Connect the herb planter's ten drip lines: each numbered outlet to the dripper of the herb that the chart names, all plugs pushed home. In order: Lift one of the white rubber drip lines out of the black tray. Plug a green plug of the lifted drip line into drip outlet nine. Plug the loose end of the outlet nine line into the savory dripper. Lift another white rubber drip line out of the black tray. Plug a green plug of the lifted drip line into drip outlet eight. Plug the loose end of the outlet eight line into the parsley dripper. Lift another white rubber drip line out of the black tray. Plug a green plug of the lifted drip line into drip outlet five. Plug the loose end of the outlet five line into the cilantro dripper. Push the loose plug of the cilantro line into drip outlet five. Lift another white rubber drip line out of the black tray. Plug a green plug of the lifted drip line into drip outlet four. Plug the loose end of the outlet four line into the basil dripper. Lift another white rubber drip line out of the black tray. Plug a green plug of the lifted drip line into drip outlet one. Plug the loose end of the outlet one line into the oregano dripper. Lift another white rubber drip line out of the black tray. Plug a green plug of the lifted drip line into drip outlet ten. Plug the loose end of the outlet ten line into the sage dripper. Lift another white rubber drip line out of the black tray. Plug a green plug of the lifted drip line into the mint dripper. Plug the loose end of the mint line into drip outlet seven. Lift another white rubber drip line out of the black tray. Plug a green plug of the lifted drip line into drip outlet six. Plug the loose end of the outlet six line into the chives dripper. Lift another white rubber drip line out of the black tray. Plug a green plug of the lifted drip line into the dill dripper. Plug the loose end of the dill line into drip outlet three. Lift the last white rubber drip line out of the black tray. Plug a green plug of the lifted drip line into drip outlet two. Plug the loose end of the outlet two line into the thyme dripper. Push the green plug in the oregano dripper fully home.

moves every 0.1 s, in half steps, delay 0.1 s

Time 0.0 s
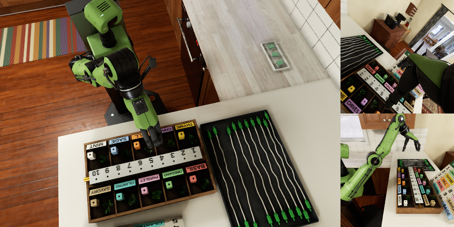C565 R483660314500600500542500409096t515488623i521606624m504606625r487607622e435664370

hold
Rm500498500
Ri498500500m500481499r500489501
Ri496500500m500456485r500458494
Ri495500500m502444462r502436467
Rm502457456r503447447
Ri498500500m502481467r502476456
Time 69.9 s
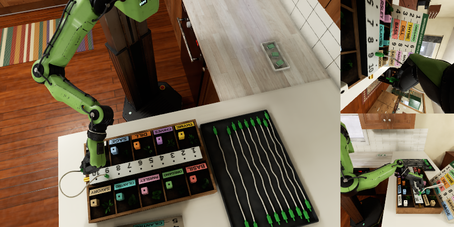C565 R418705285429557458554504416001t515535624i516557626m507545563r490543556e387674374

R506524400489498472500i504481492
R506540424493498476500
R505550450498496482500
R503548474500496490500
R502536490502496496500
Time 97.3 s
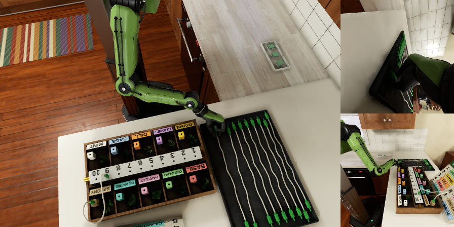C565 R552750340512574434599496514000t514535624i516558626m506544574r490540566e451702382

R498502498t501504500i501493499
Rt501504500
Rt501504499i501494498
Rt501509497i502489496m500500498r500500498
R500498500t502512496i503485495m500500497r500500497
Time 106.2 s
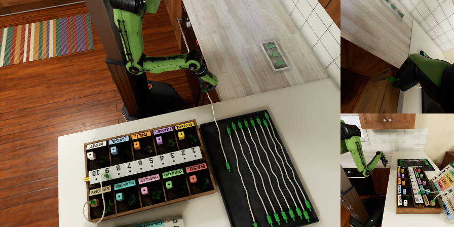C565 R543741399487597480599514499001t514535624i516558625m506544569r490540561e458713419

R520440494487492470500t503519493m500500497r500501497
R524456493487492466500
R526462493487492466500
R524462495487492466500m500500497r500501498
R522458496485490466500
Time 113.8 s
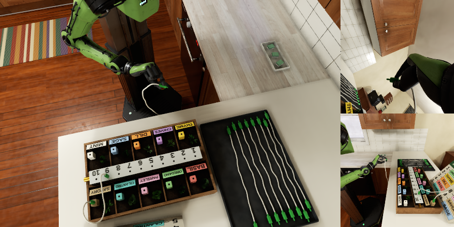C565 R489691373561530427554417512001t514536624i516558626m507545563r490543556e385694445

hold
hold
Rt503518493
hold
R496502508496494504500
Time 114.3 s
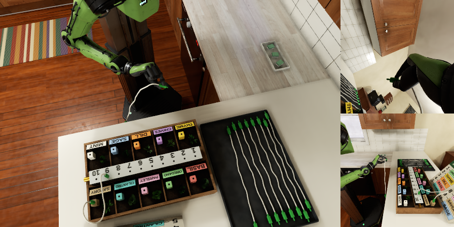C565 R489691373561530427554417512001t514536624i516558626m507545563r490543556e385694445

R488504518490484510500
R485508524486478516500
R483512526484474518500
R487516526486474520500
R489518522489474524500
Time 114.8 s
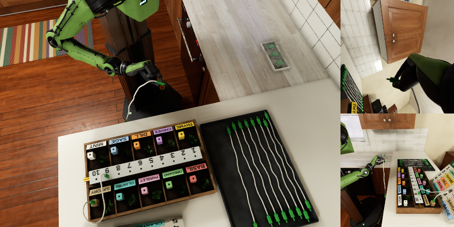C565 R485694379570531436561428532001t514536624i516558626m507545563r490543556e371684431

R490522514489476526500
R490526508489478528500
R490532498489482530500
R492532490489486532500
R494534480489490534500
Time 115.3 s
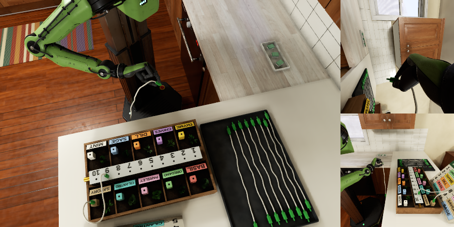C565 R483701381571545445570449550001t514536624i516558626m507545563r490543556e364670410

R493532470487494534500
R491530460487500534500
R487526452485504534500
R485522444485510534500
R483518440485514532500
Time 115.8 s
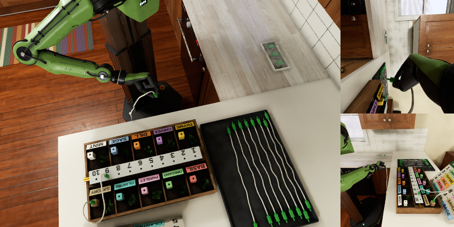C565 R479709369554558439582480554001t514536624i516558626m507545563r490543556e365661393

R483512436483516530500
R480506432483518528500
R478502430483522526500
R474496431483524524500
R472490433485526522500t503518493
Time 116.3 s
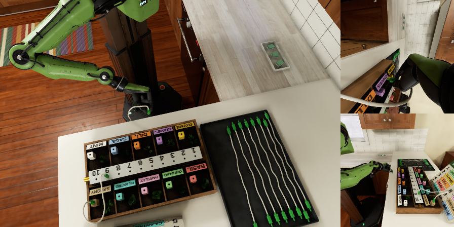C565 R472711351527558423592509539001t514536624i516558626m507545563r490543556e368656383

R468484433484526520500
R467480435484528518500
R465478439484530516500i503481492
R461474443484532514500
R459472447486534514500
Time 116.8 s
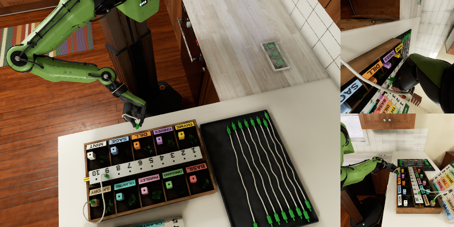C565 R461706333496549413595528512001t515535624i516558625m507545563r490543556e371653377

R457472451488534510500e506508498
R457476457490536508500e504516504
R459484467494536502500e504528510
R463496477498536496500e504534514
R476510485504532488500e504548522
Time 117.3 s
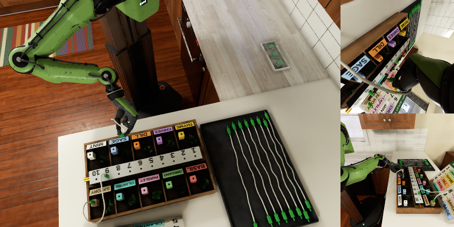C565 R449701323467543416593532480001t515535624i516557625m507545563r490543556e373656377

R488524488508528480500
R498528482507526476500
R499526472507526474500
R497518460503528476500
R493508448502530480500
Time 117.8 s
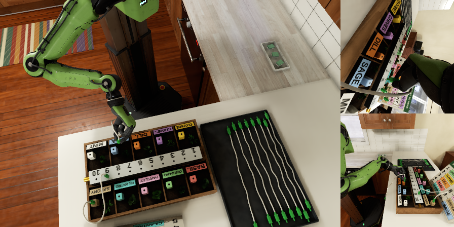C565 R447707318457556429589515457001t515535624i516557625m507545563r490543556e376670383

R491504442500532484500
R489502438500534484500
R488504432502534484500
R490508428504532486500
R494520432506526488500
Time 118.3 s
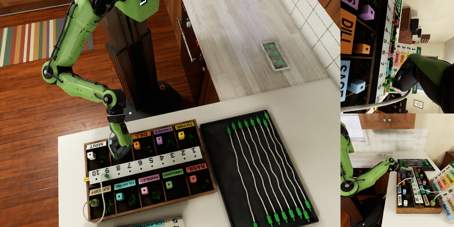C565 R443710302447564445573503432001t515535624i516557625m507545563r490543556e389683382

R499528438506518490500
R501530454504510494500
R503526470504504496500
R502516486
hold
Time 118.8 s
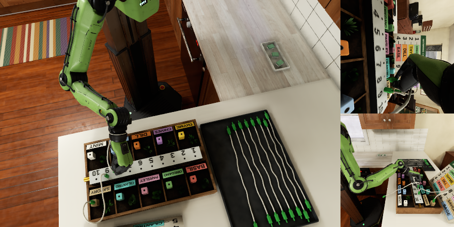C565 R444717291445570453567502426001t515535624i516557625m507545563r490543556e399689380

hold
hold
hold
hold
hold
hold
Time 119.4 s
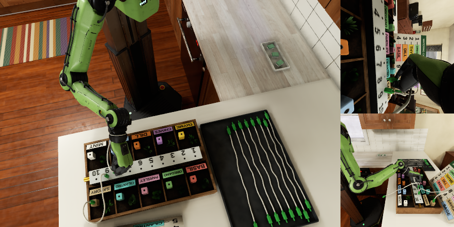C565 R443717291446569453567502426001t515535624i516557625m507545563r490543556e399689380

R506502498
R510506494502498500500
hold
hold
hold
hold
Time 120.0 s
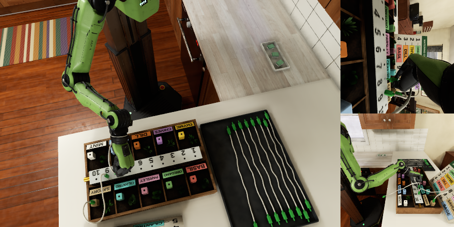C565 R445718290446570453568503426001t515535624i516557625m507545563r490543556e400690379

hold
hold
R502500500
hold
hold
hold
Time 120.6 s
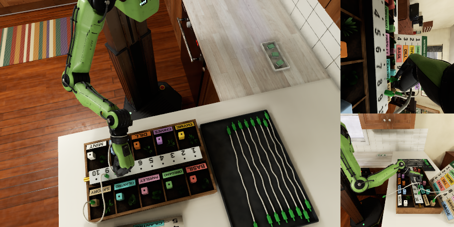C565 R445718290446570453568503426001t515535624i516557625m507545563r490543556e401690379

hold
R500502500
R500506500
R500508502
R500508502
R502506500500498500500
